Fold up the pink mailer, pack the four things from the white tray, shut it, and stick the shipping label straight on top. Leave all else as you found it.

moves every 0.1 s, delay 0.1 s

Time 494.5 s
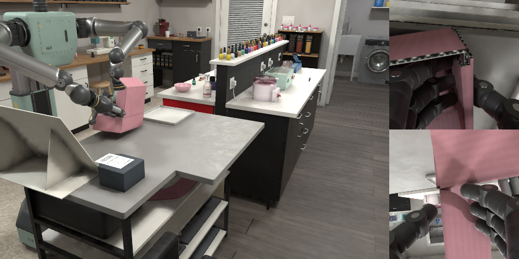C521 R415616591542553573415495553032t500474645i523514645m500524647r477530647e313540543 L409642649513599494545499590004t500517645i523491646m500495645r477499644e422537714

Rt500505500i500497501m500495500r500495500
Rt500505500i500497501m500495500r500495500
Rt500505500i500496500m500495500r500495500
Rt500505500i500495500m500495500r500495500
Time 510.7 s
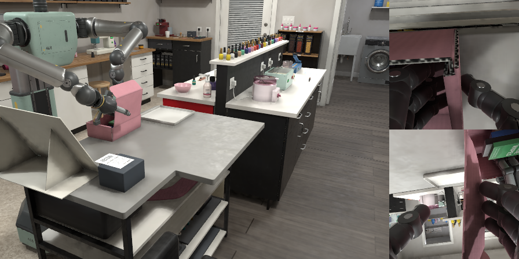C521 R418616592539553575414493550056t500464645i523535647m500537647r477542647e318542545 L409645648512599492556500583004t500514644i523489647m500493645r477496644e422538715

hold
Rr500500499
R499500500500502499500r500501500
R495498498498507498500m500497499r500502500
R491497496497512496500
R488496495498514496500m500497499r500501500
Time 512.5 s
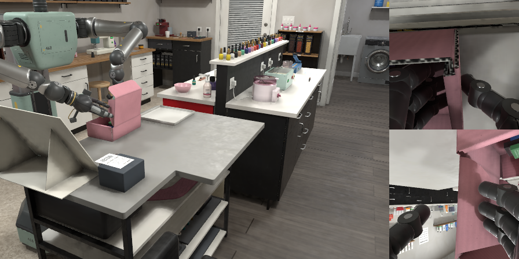C521 R404615579575553541452500588053t500464645i523534647m500534646r477540646e283543539 L409645648512599492556500583004t500514644i523489647m500493645r477496644e422538715

R494500487499509502500
R484497493497506508500r500499500
R475491500494503513500
R471490504493501516500r500498500
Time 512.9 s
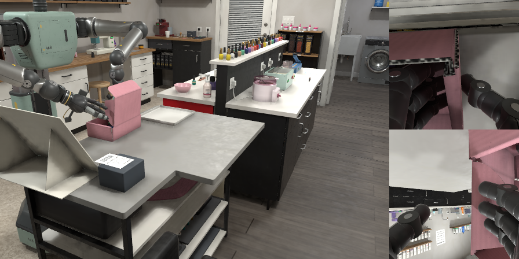C521 R399614576574559532460500592053t500464645i523534647m500534646r477541647e277540539 L409645648512599492556500583004t500514644i523489647m500493645r477496644e422538715

R470490504493501517500r500497500
R470491504492501518500r500497500
R473492503493501516500r500497500
R484494502495501510500r500497500
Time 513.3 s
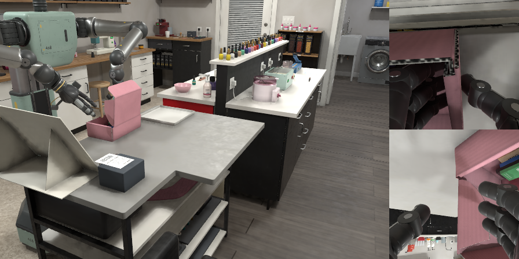C521 R386610577558578524462500593053t500464645i523534647m500534646r477539647e275535539 L409645648512599492556500583004t500514644i523489647m500493645r477496644e422538715

R495498501498500504500r500496500
hold
hold
R504488502495494502500t500498500i500502500m500502501r500501500 L499504502t500484493i500510496m500507497r500505498
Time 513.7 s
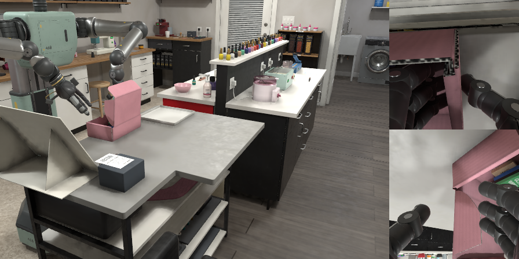C521 R383609577553582521463500593053t500464645i523534647m500534646r477535647e276534539 L409645648512599492556500583004t500514644i523489647m500493645r477496644e422538715

R508477503490489504500t500494500i500506500m500506501r500505500 L499500502t500495498i500503499m500502499r500501499
R510471503488487504500t500491500i500509500m500509500r500509500e529479501 L499500502t500501500i500500499m500499500r500499500
R508471504488486504500t500489500i500511500m500511500r500511500e527476502 Li500499500
R507471503488487504500t500488500i500512500m500512500r500512500 Lt500501500
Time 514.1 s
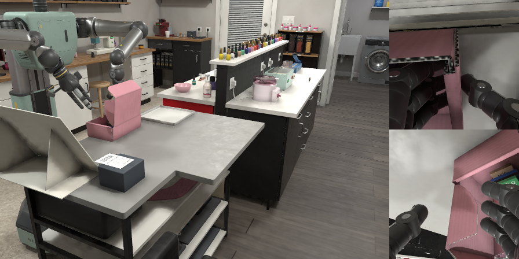C521 R387600577546587518448510585064t500459645i523540647m500541647r477540647e286526539 L409644648511599492556500583007t500515644i523488647m500491646r477494644e422537715

R508472503488488504500t500487500i500512500m500512500r500512500 L499499501500499499500t500501500m500499500r500499500
R512476506488487504500t500487500i500512500m500512500r500512500 L499496501498495496500t500503500i500497500m500497500r500497500
R515482510487488504500 L500493501495491493500t500508500i500491499m500490500r500489501
R519489515486489503500 L501491502494490491500t500509500i500492499r500488501
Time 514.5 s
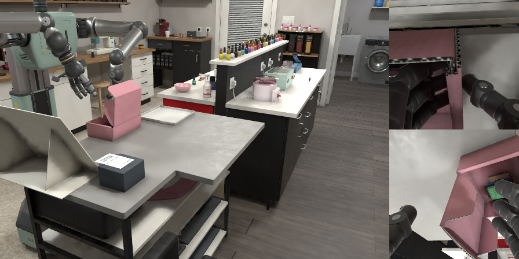C521 R391589579538592510432520571092t500445646i523554647m500555647r477554647e299517542 L409643648516598491552499585011t500517644i523486647m500489646r477492645e422537715

R523495519485490502500 L502492502494492489500t500506501m500492501r500489502
R525498521484490502500 L501494501494495487500t500502500i500498500
R524498520485491502500e548480526 L501497501494498487500t500499500
R524498520486491501500e544478530 L501498500493500486500t500498500
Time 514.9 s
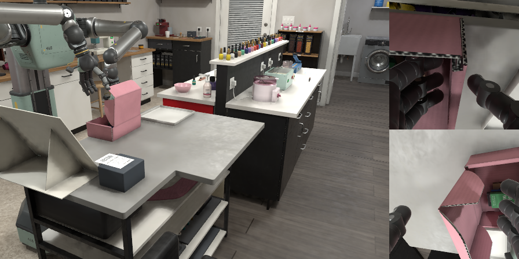C521 R401587586534594495422531554098t500442645i523557647m500557647r477557647e320508551 L410640648533593484543500590026t500524645i523479646m500480646r477481647e422537712

R523499522487491501500e540477533 L501498500494500487500
R519506528492495501500e537486531 L500498500496500492500
R517513533497498500500e535498527
R516516535
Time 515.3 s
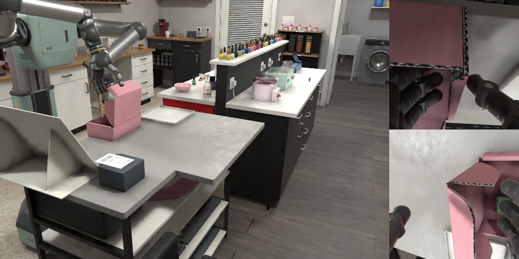C521 R412590598533593484416537540099t500441645i523557647m500557647r477557647e336502564 L411639648546586478543500590025t500522645i523479646m500480647r477480647e421538709

R514515533
R508509522 L499500501
R502503508
hold
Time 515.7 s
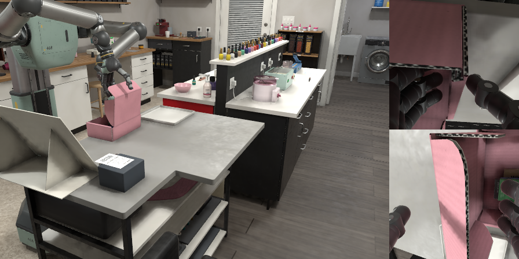C521 R417594608533593484416537540099t500441645i523557647m500557647r477557647e344504570 L411640648546586478543500590025t500522645i523479646m500480647r477480647e421538709

hold
hold
hold
R498499500
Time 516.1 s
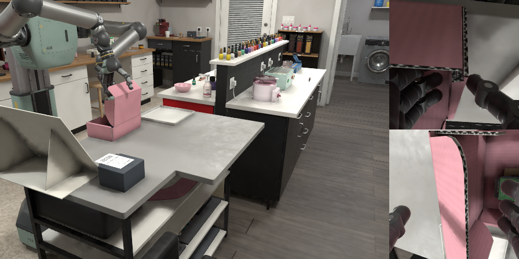C521 R416594607534593484416537540099t500441645i523557647m500557647r477557647e344504570 L411640648546586478543500590025t500522645i523479646m500480647r477480647e421538709

hold
hold
hold
Lt500497500i500503500m500503500r500504500
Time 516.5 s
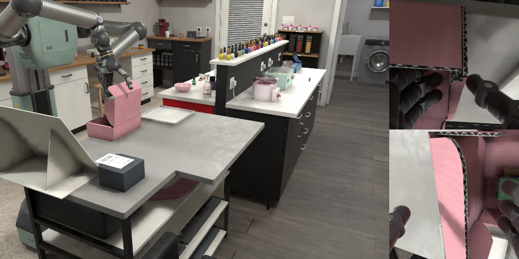C521 R416594607534593484416537540099t500441645i523557647m500557647r477557647e343504570 L411640648546586478543500590024t500522645i523479646m500480647r477481647e421538709

Lt500495500i500505500m500505500r500505500
Lr500505500
Lt500495500i500505500m500505500r500505500
Lt500495500i500505500m500505500r500505500
Lt500495500i500505500m500505500r500505500
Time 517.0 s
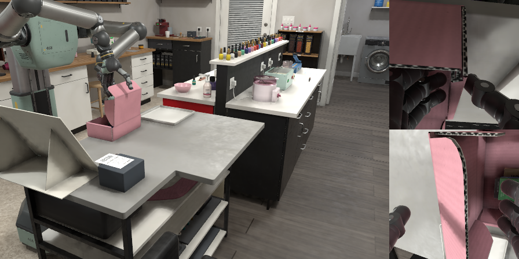C521 R416594607534593484416537540099t500441645i523557647m500557647r477557647e343504570 L411640648546586478543500590014t500517645i523484646m500485647r477486647e421538709

Lt500495500i500505500m500505500r500505500
Lt500495500i500505500m500505500r500506500
Lt500501500i500505500m500501500r500501500
Lt500492497i500503498m500504498r500505498
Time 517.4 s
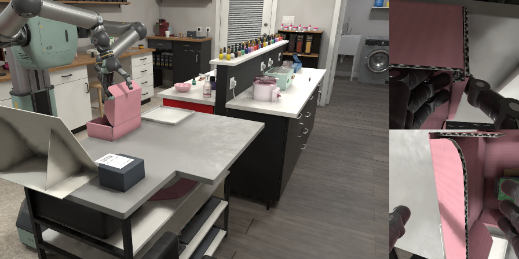C521 R416594607534593484416537540099t500441645i523557647m500557647r477557647e343504570 L411640648546586478543500590008t500515646i523489647m500489647r477490648e421538709

Lt500484492i500507496m500508496r500508495
Lt500477488i500510495m500511495r500512494
Lt500479489
Lm500511495
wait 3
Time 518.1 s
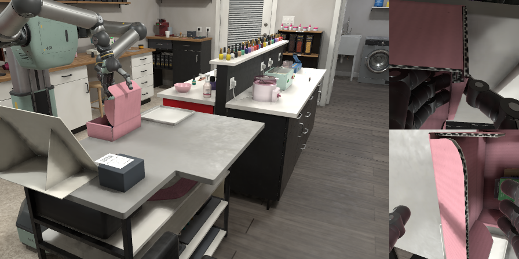C521 R416594607534593484416537540099t500441645i523557647m500557647r477557647e343504570 L411640648546586478543500590004t500512644i523490646m500490646r477491646e421538709

hold
hold
L498499501
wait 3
L499503500
L499507500
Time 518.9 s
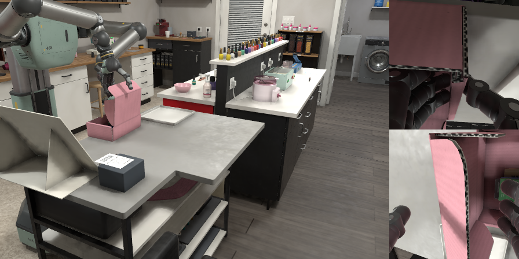C521 R416594607534593484416537540099t500441645i523557647m500557647r477557647e343504570 L411640648546586478543500590004t500512644i523490646m500491646r477491646e421538709

L499507501
L499507501
hold
hold
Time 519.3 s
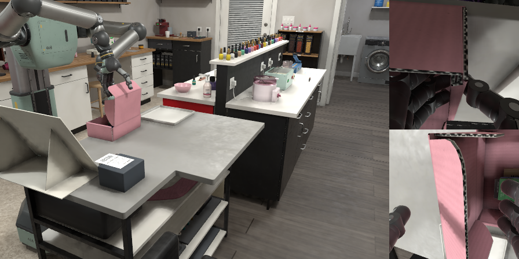C521 R416594607534593484416537540099t500441645i523557647m500557647r477557647e343504570 L411640648547585477544500590004t500512644i523490646m500491646r477491646e421539709

R500510504 L499508501
R501520508 L499509501
R502525510
R502524510 L499509501
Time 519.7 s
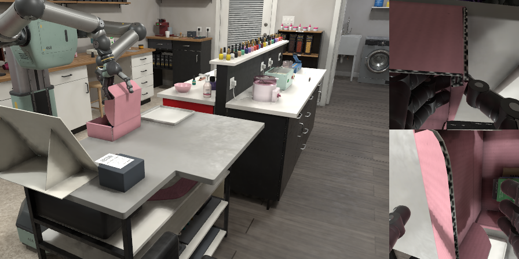C521 R417603611533593484416537540099t500441645i523557647m500557647r477557647e347508572 L411640648547585477544500590004t500512644i523491646m500491646r477491646e421539709

R498521510
R494516510501500501500 L499509501
R488508509501500503500
R482501508501500504500e499496501
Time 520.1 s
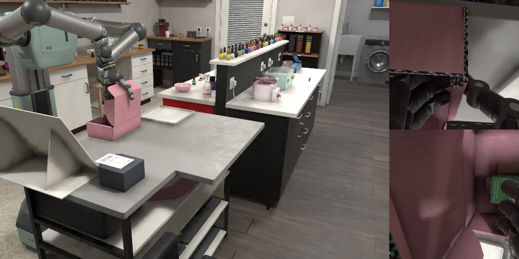C521 R413608615531594485415534540099t500441645i523557647m500557647r477557647e350512573 L411640648547585477544500590004t500512644i523491646m500491646r477491646e421539709

R480497509502500504500
R479497509503500505500
R481497509503500505500
R480498509502500506500t500501500
